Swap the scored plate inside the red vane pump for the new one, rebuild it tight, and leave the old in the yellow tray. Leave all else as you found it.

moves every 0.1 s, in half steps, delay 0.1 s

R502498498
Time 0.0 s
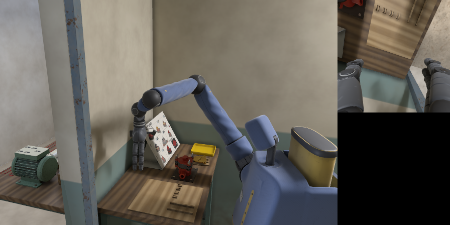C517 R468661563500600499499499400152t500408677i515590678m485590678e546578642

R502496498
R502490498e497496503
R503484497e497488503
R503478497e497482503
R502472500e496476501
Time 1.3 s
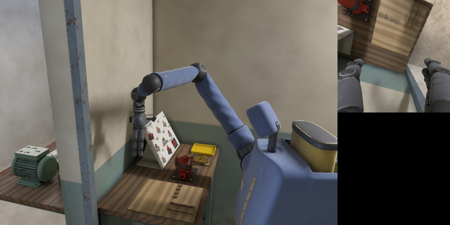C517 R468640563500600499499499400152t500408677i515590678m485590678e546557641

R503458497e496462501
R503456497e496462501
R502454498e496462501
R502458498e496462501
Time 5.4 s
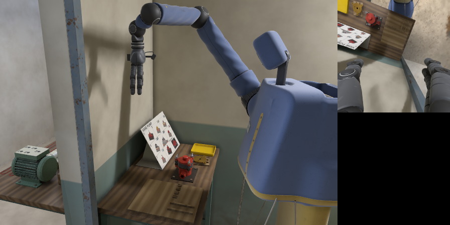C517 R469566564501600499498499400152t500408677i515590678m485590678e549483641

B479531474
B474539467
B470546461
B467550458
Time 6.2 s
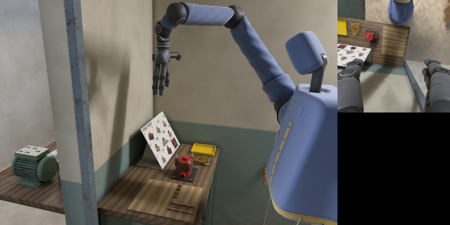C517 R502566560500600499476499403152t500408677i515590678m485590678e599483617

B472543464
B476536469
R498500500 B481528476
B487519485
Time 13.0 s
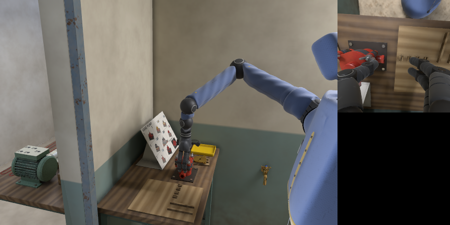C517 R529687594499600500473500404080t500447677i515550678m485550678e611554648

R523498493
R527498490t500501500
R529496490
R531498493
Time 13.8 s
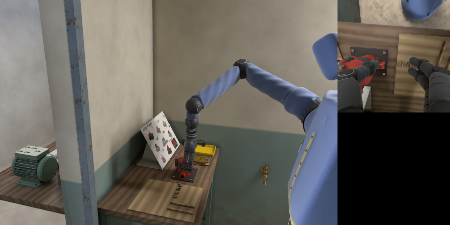C517 R537687594500600500473500404077t500450677i515550678m485550678e616555651

hold
R502498498t500497500
hold
R502498500t500496500
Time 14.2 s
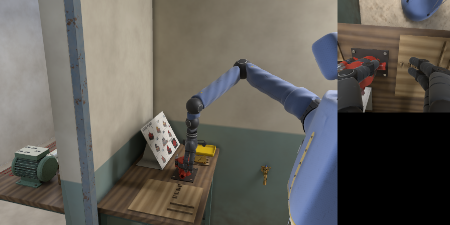C517 R538687594500600500473500404078t500450676i515550678m485550678e616555651

R509496512
R512496528t500496500e525500511
R499496541
R477496544t500496500
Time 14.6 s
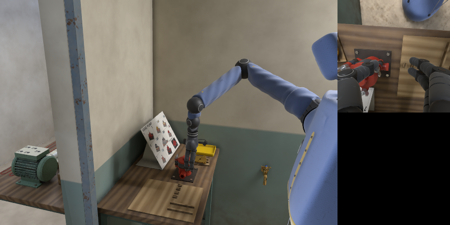C517 R538687600500600500473500404079t500449676i515550678m485550678e620554653

R456496526t500496500
R444496498
R454496465e449496474
R474496446t500502500
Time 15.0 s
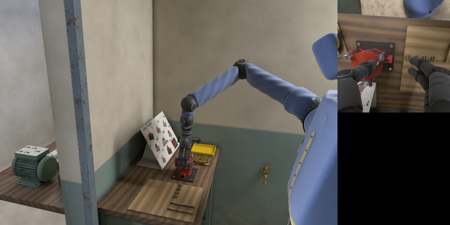C517 R528687601500600500472500404085t500443676i515550678m485550678e613554649

R506496441t500504500
R535496452t500505500
R554496476t500506500
R559498506t500505500e544504523
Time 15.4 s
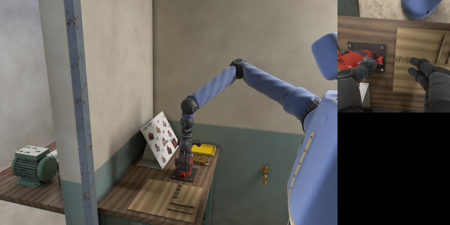C517 R533687592500600500473500404080t500448676i515550678m485550678e612554649

R544498534e548504524
R521496551e543504521
R490498551t500498501
R466498540t500496501
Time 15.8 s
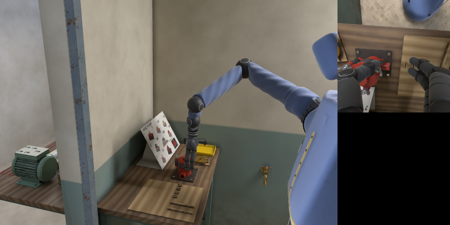C517 R538687601500600500473500404075t500452676i515550678m485550678e620554653

R448498513
R443496483t500496500
R462494457
R486494442e465496481
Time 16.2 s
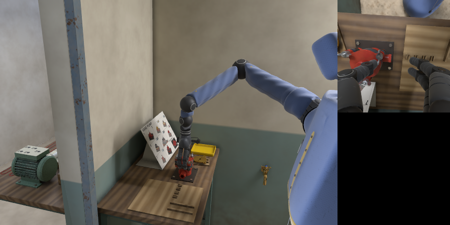C517 R528687600500600500472500404083t500445677i515550678m485550678e612554649

R519496445t500503500e486496491
R542496458
R557496488t500504500
R555498517t500503499
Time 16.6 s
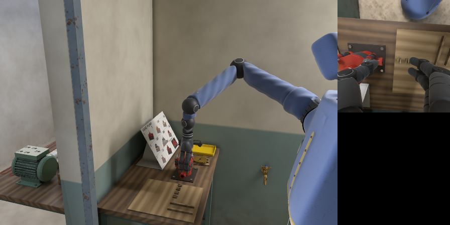C517 R535686592500600500473500404079t500449677i515550678m485550678e613554650

R535498542
R509498553t500498500
R479498547t500496500e509502504
R456496532t500495501e482498492
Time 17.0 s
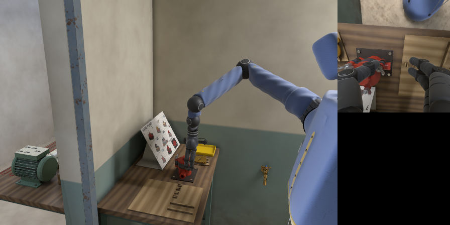C517 R537687602500600500473499404076t500451676i515550678m485550678e620555653

R445496501t500495500e459496480
R449496472t500497500e450500476
R471496451e459502480
R498496441
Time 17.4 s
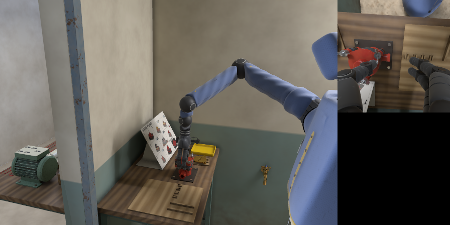C517 R528687599500600500472500404084t500444676i515550678m485550678e611554649

R528496449t500503500
R551496469t500505500
R559496500t500505501
R551498528e551504526
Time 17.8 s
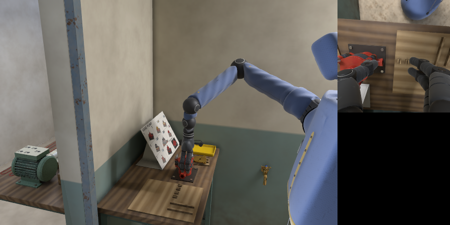C517 R536686592500600500473500404078t500450676i515550678m485550678e615554651

R526498548
R497498552t500497500
R470498541
R449498521t500495500
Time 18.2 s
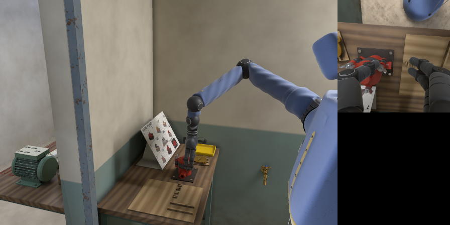C517 R536686602500600500473500404077t500451677i515550678m485550678e620555653

R445496489t500496500e454496477
R455494463t500498500
R482494446
R511496445
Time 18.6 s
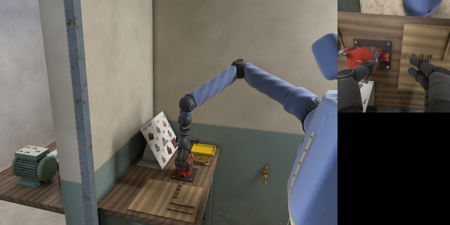C517 R528686597500600500472500404084t500444677i515550678m485550678e611554648

R528496459t500504499
R534498478t500505499
R521498493t500503500
hold
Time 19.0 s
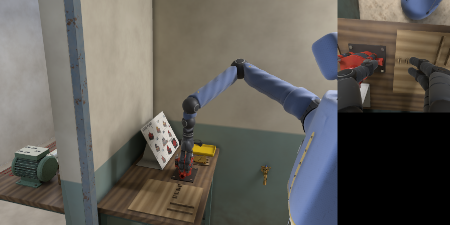C517 R533686592500600500473500404079t500448676i515550678m485550678e612554649

hold
R501498496
R501494496
R494486499
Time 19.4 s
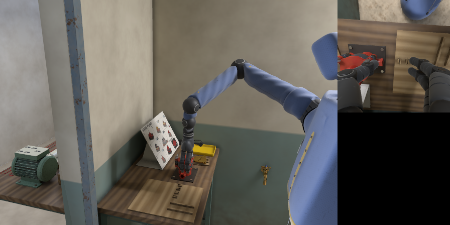C517 R533686592500600500473500404079t500448677i515550678m485550678e612554649

R486476501e494486493
R477464509
R466460524
R447474548
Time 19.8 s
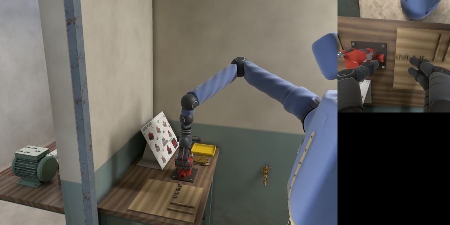C517 R527680595500600500473500404079t500448677i515550678m485550678e611550648

R427490569e477502489
R425500571e470506486
R437506560e470510486
R461516537
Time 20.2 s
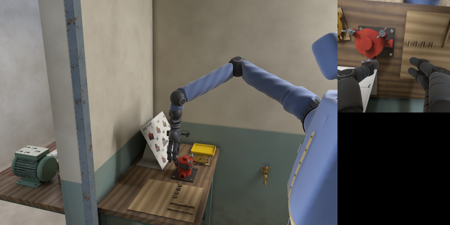C517 R512680610501600499473500404079t500448677i515550678m485550678e606551645

R479526519
R493530506
R500528498
R502514498
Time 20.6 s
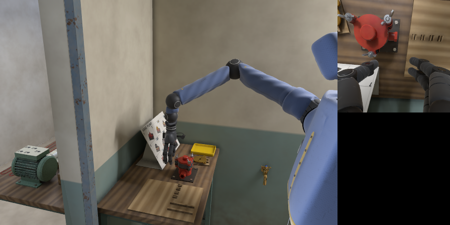C517 R509686613500600500473500404079t500448677i515550678m485550678e603555644

R502502498
hold
hold
R505498495
R510498492
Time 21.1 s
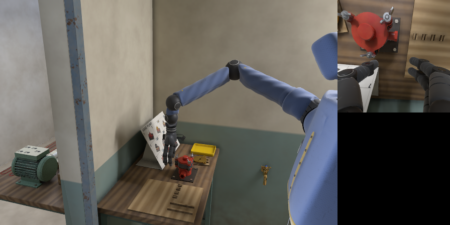C517 R509687613500600500473500404079t500448677i515550678m485550678e603555645

R514498491
R516498490
R517498492
R521498491
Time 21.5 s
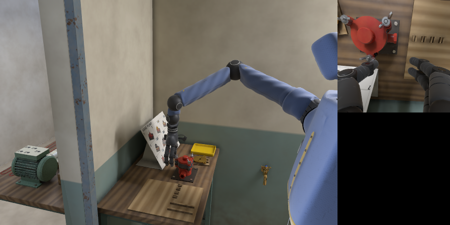C517 R511687612499600500474500404080t500448677i515550678m485550678e605555646

R525498491
R529498492t500501500
R531498493
R530498496
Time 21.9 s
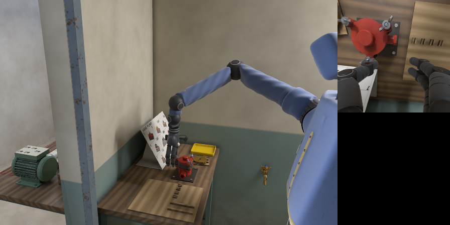C517 R514687611499600500476500403080t500447677i515550678m485550678e608555647

R522498499e509502506
R517498504
R509498504t500498500
R504498501t500497500
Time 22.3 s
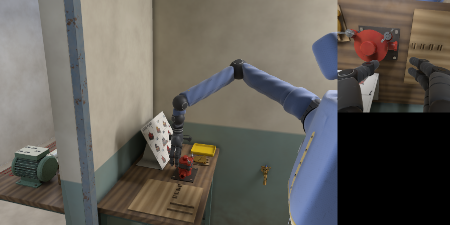C517 R519687611500600500473500404077t500450677i515550678m485550678e610555648

hold
hold
R509498514t500496500
R515496530
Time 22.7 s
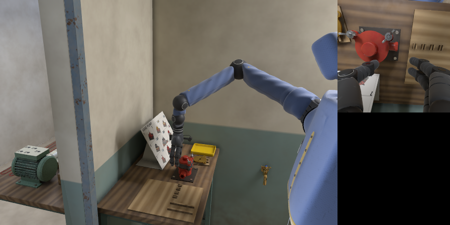C517 R519687612500600500473500404078t500450677i515550678m485550678e611555649

R501496541
R479496543t500495500
R458496525e472500485
R445496500
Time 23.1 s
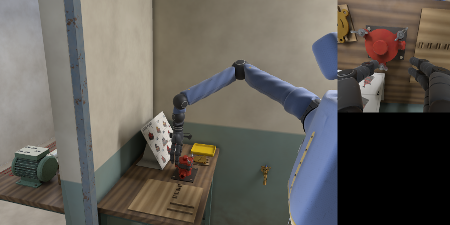C517 R517687621500600500472500404081t500447677i515550678m485550678e610555649

R451494470
R471496449t500502500
R502494442t500504500
R530496449t500505500
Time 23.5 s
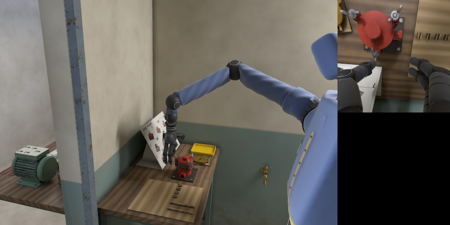C517 R508687614500600500473500404085t500442676i515550678m485550678e603555645

R549496471t500506500e526500515
R558496496t500506500e540500522
R549496526e542502524
R528498547
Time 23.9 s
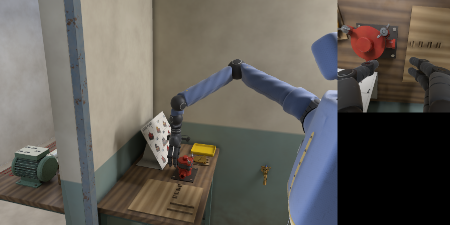C517 R519687610499600500473500404077t500451676i515550678m485550678e611554649

R499500553
R473498545t500496501
R451496521t500495501
R444496496t500495500
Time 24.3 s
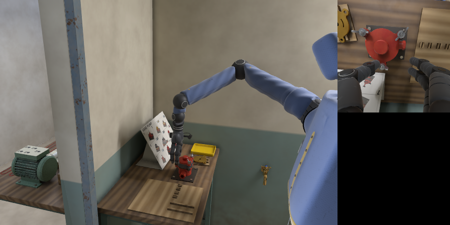C517 R517687621500600500473500404077t500450677i515550678m485550678e610556649

R454494465t500497500
R474494446e462498477
R506496443t500502500
R535496452t500504500
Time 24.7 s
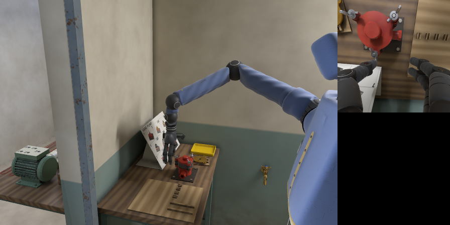C517 R509687614500600500473500404084t500444677i515550678m485550678e603555645

R552496475t500505500
R558496502
R546496531t500502499e542502524
R523498550t500499499
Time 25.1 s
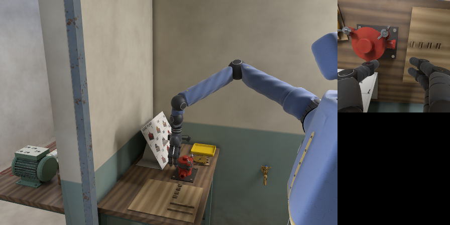C517 R519687611499600500473500404077t500451677i515550678m485550678e612555649

R492498551t500497500
R468498542t500495500
R448496517t500495500
R445496489t500496500
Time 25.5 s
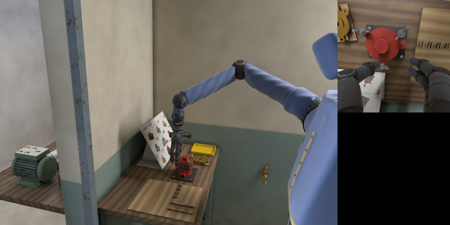C517 R516687621500600500472500404078t500449676i515550678m485550678e610556649

R457494460t500498501e451500472
R480496445e467496478
R513496444t500503500
R539496455
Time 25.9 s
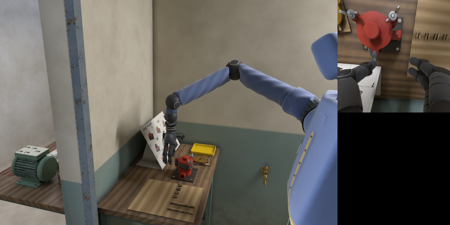C517 R509687613500600500473500404084t500443677i515550678m485550678e604555645

R553496480t500505500
R557496508t500504500
R542496534
R517498552e528506517
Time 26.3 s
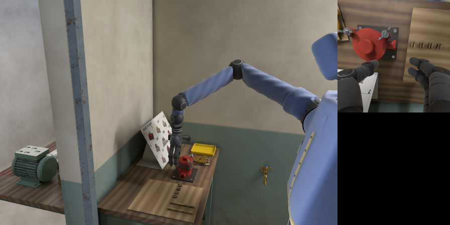C517 R520686611499600500473500404077t500451676i515550678m485550678e612555650

R486498550e502500502
R463498539t500496500
R449496511t500495501
R445496483
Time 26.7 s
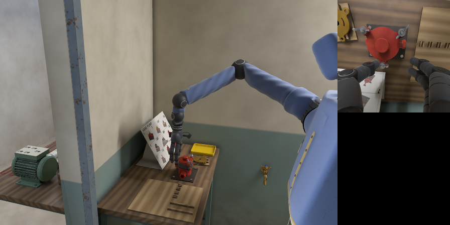C517 R516687621500600500472500404078t500449676i515550678m485550678e609555648

R462494457t500499500
R486494444
R517496447e495498497
R540496459t500504500
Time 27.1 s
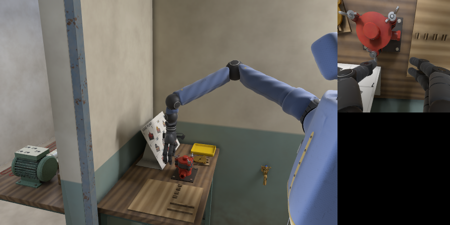C517 R509686613500600500473500404083t500444677i515550678m485550678e604555645

R545496482
R535496503
R519498504
hold
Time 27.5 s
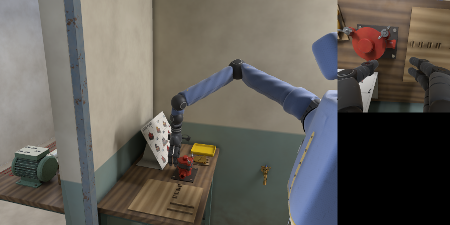C517 R517686610499600500473500404080t500448677i515550678m485550678e609555648

hold
R500496498
hold
hold
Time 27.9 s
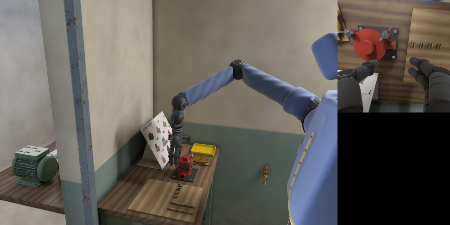C517 R517686610500600500473500404080t500448677i515550678m485550678e609555648

hold
R502496498
hold
R502496498
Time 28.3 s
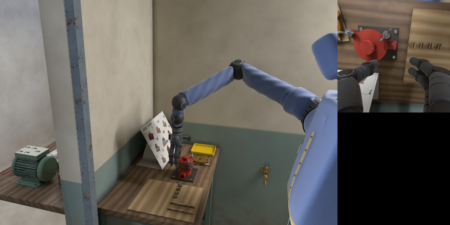C517 R517686610500600500473500404080t500448677i515550678m485550678e609555648

hold
hold
R494484493
R490472490500498500500
R497464497500486500500
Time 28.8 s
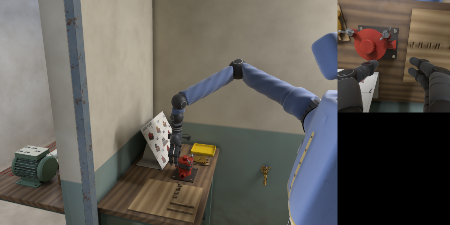C517 R516683610500600500473500404080t500448677i515550678m485550678e608554647

R510462508502468500500e512476499
R523474522502442500500e523472503
R533488532500422500500e531482510
R538496535500412498500e535486513
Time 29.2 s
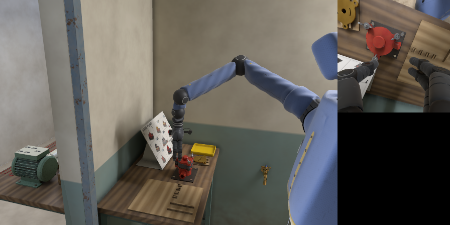C517 R520678614499600500515500401080t500448677i515550678m485550678e614548648

R539498537500410498500e533486511
R537498537500410500500e535488511
R536496535502412500500e535488511
R538496533502412500500e533488509
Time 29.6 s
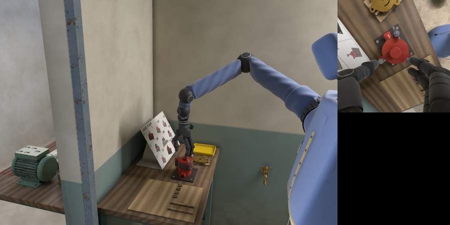C517 R529679623500600500575500433080t500448677i515550678m485550678e623544651

R536496533500414500500e533488509
R536496533500414500500e530486506
R536496535502416500500
R536496533502416500500
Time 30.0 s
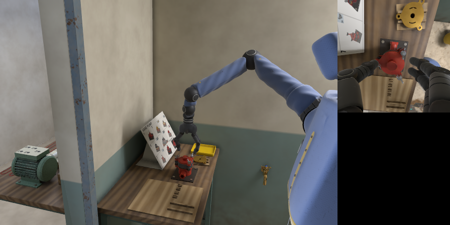C517 R536678631499600500600501494080t500448677i515550678m485550678e631540652

R538496533502414498500
R536496533502416498500
R536498533500416500500
R536498533500418500500e540512516
